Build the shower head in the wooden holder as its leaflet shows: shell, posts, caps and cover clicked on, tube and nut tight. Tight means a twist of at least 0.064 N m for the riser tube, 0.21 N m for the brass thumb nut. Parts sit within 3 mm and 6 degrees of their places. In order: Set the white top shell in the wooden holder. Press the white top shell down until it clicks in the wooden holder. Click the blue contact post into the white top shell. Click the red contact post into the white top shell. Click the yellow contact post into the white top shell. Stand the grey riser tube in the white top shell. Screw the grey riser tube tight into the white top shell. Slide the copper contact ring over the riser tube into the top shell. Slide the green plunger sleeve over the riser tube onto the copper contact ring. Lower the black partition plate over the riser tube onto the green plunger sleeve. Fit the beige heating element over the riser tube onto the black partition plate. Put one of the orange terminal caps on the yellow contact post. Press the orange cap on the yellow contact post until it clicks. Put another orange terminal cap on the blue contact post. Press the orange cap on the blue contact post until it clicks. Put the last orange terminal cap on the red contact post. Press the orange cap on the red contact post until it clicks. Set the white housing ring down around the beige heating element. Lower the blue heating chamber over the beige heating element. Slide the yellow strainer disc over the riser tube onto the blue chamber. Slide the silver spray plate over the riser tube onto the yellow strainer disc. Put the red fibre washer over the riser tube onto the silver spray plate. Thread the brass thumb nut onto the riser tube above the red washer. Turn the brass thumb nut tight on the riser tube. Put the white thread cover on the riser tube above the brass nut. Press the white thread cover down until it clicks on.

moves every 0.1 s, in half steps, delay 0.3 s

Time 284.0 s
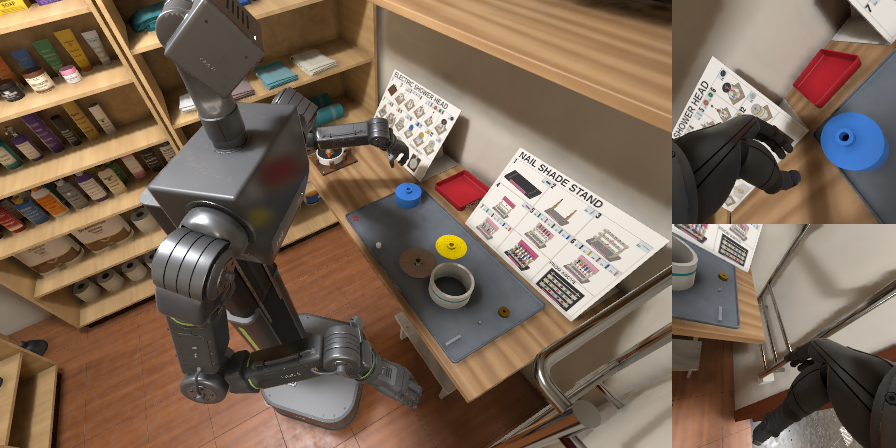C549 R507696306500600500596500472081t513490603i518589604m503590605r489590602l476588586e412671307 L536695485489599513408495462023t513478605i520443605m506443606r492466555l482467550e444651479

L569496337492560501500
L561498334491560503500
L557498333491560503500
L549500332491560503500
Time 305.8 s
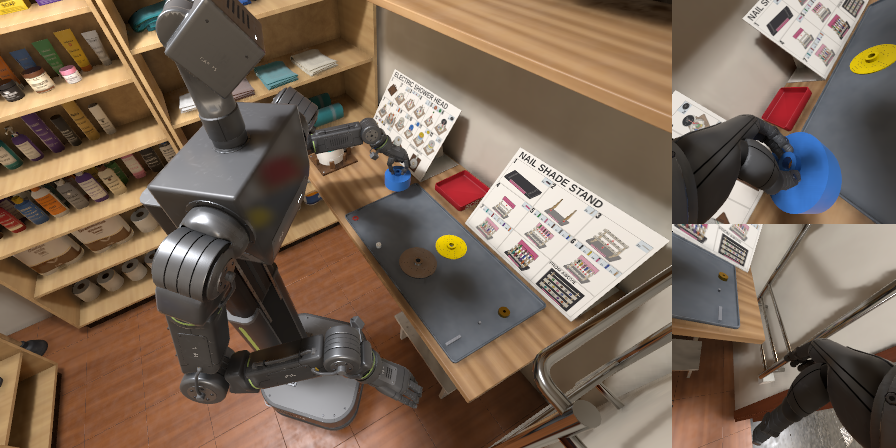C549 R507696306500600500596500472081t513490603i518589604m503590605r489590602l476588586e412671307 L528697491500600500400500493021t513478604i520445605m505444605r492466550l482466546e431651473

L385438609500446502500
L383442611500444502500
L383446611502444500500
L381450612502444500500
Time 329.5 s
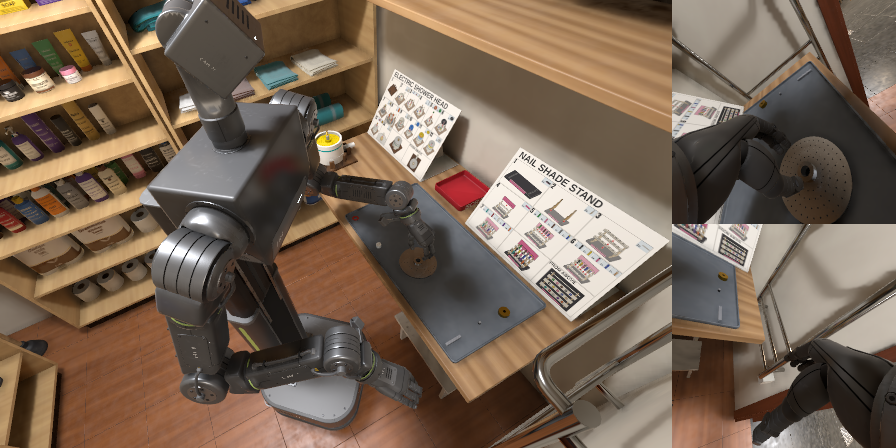C549 R507696306500600500596500472081t513490603i518589604m503590605r489590602l476588586e412671307 L539714405500600500434500575038t512486605i520435606m505435605r491466555l482467550e457670454

L498500502
hold
L497500504
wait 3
L498518500
L498536500
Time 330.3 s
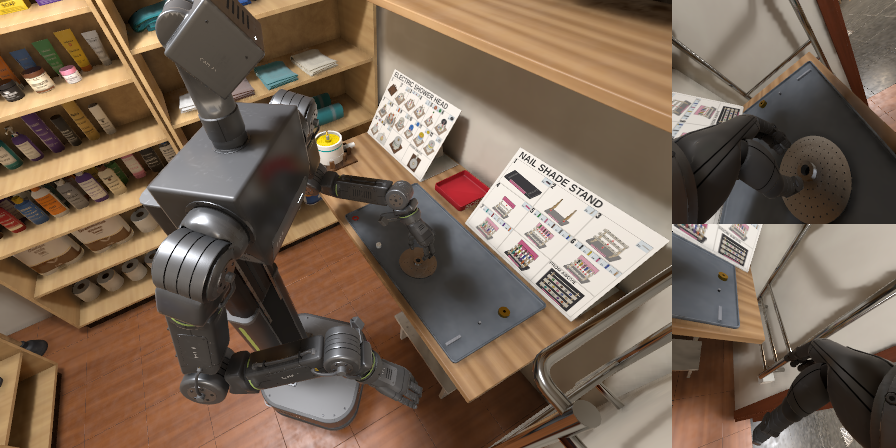C549 R507696306500600500596500472081t513490603i518589604m503590605r489590602l476588586e412671307 L539714406500600500434500575038t512486605i520435606m505435605r491466555l482467550e457670454

L498550498
L498552498
L498544500
L498532502
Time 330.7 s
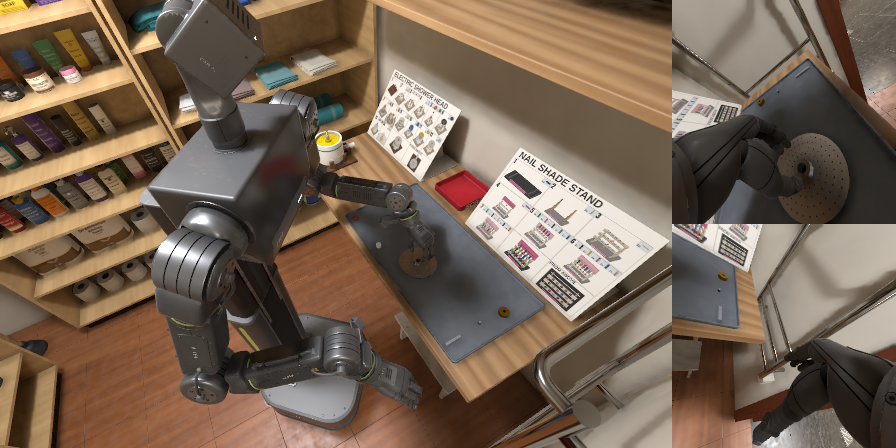C549 R507696306500600500596500472081t513490603i518589604m503590605r489590602l476588586e412671307 L539717406500600500434500575038t512486605i520435606m505435605r491466555l482467550e457670454

L498520502
hold
hold
Lt501496500i500503500m500503500
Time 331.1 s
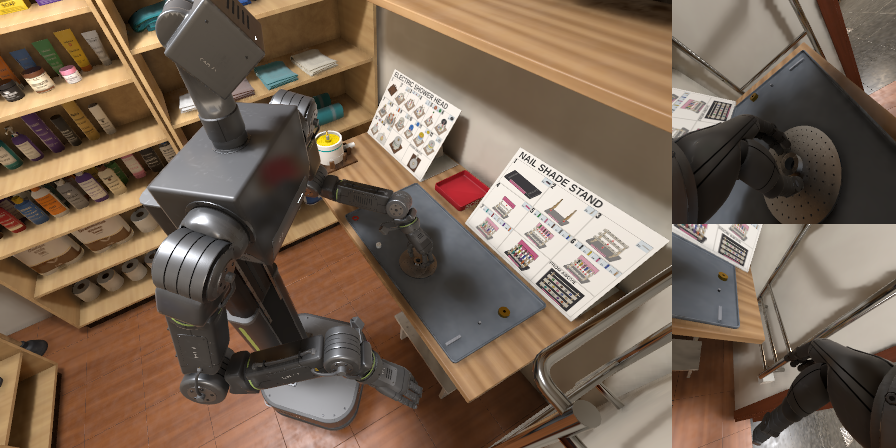C549 R507696306500600500596500472081t513490603i518589604m503590605r489590602l476588586e412671307 L539725405500600500434500575038t512486605i520435606m505435605r491466555l482467550e457671452

Lt501494500i500506500m500505500
Lm500505500
Lt501494500i500506500m500505500
Lt501494500i500506500m500505500
Lt501494500i500506500m500503500
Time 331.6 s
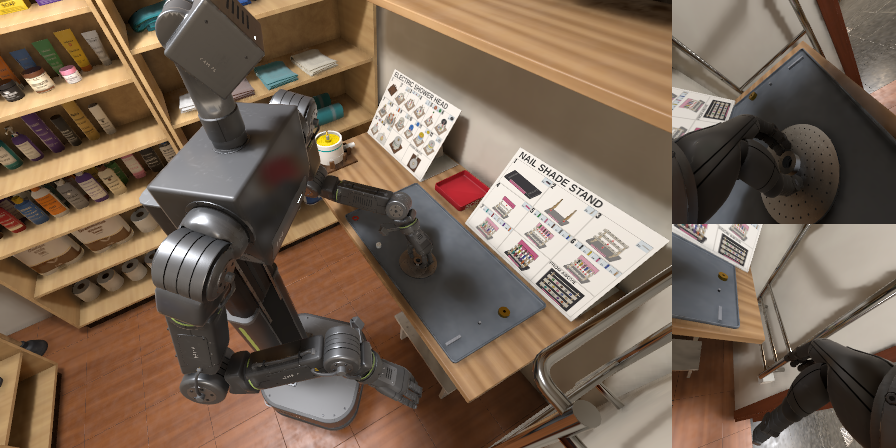C549 R507696306500600500596500472081t513490603i518589604m503590605r489590602l476588586e412671307 L539725406500600500434500575032t512483605i520439606m505439605r491466555l482467550e457671452

Lt501494500i500501500m500500499
Lt500497499
Lt500495498i499504499m500504499
Lt501493498i499507499m500506499r500500497l501500498
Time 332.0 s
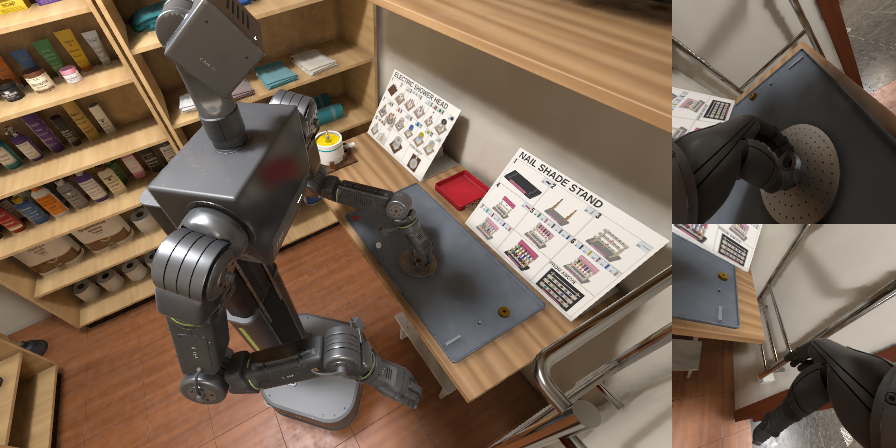C549 R507696306500600500596500472081t513490603i518589604m503590605r489590602l476588586e412671307 L539725405500600500434500575023t512478605i521444606m505442606r491466555l482467550e457671452

L500500500i499507498
Li499505499
Lm500504499r500500498l500500498
Lr500500498
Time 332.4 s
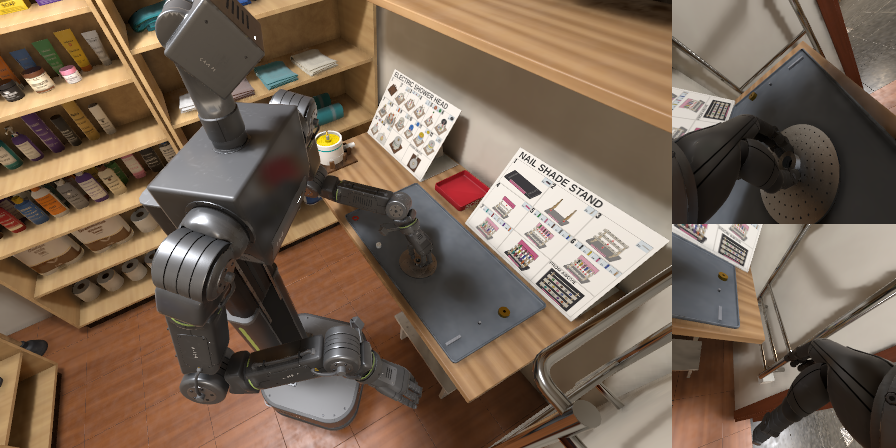C549 R507696306500600500596500472081t513490603i518589604m503590605r489590602l476588586e412671307 L539725405500600500434500575021t512477604i520445606m505443605r491466555l482467550e457671452

Lr500500498l500500498
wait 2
L499484506500498500500r500499499l501499499
L500466514500496500500
L502448541500490500500
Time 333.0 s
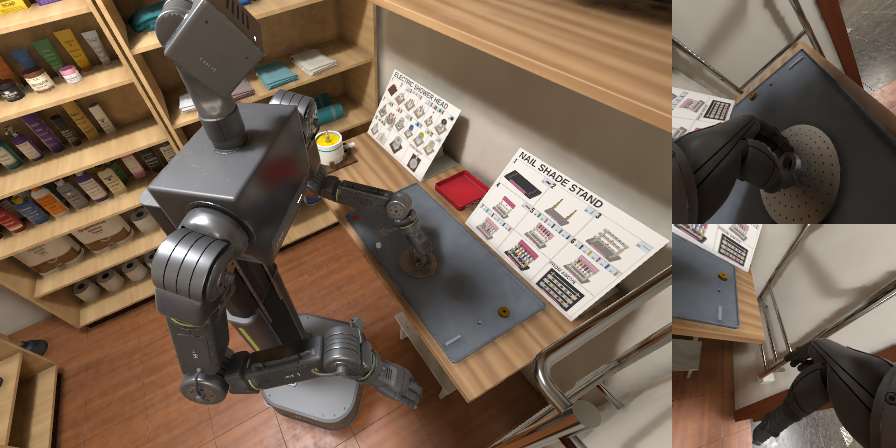C549 R507696306500600500596500472081t513490603i518589604m503590605r489590602l476588586e412671307 L539725405500600500434500575021t513477605i520446606m505443605r491466550l482467546e457671452

L503440571500482500500e479484531
L503436606500472500500e469478544
L501434634500466500500e462472549
L498438654500460500500
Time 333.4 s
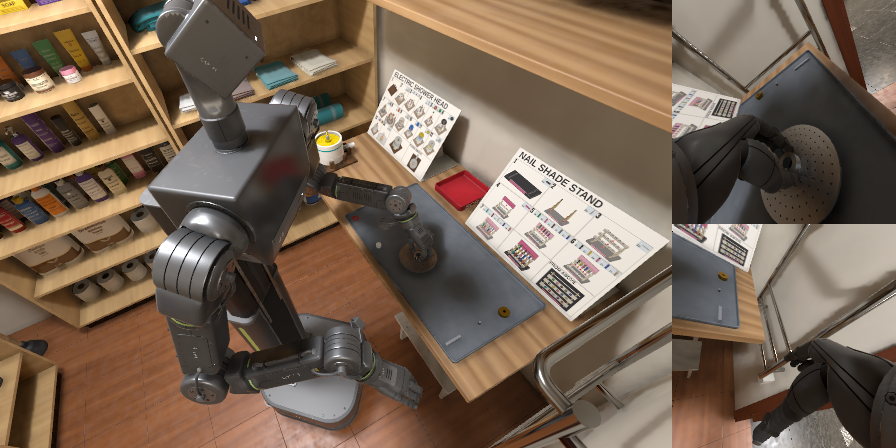C549 R507696306500600500596500472081t513490603i518589604m503590605r489590602l476588586e412671307 L539718411500600500430500571021t513478605i520446606m505443605r492465550l482466545e455669456

L492442661500458500500
L486446664500456500500
L480448665500454500500
L472450664502452500500e447468526
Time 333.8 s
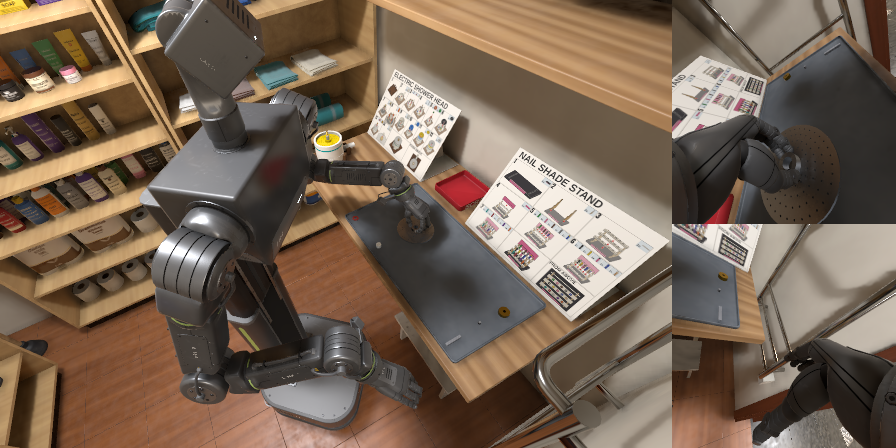C549 R507696306500600500596500472081t513490603i518589604m503590605r489590602l476588586e412671307 L539709431500600500418500557021t513478605i520446606m505443605r492465550l482466545e450666462

L461452664502450500500e447472516
L452454660502450500500
L444456659502450500500
L436458658502450500500
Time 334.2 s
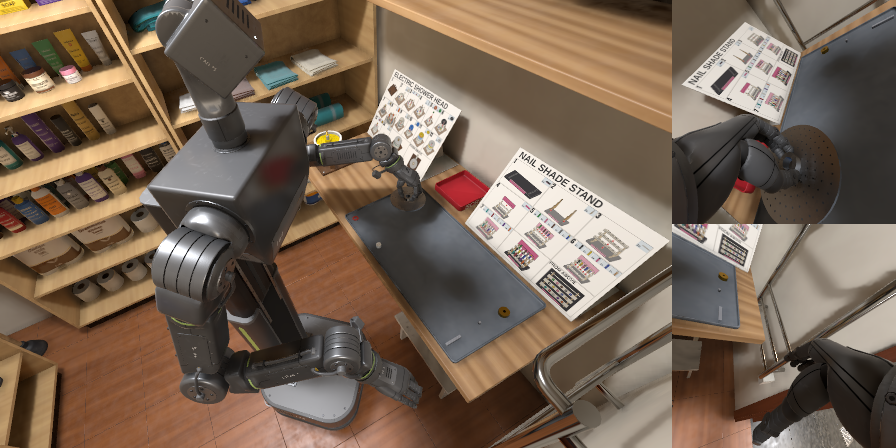C549 R507696306500600500596500472081t513490603i518589604m503590605r489590602l476588586e412671307 L535700462500600499405500530021t513478605i520446606m505443605r492465550l482466545e440658470

L427462654502450500500
L417464651500448500500
L410464646500448500500
L402466642502448500500t499493498m500503499r500499499l500499499
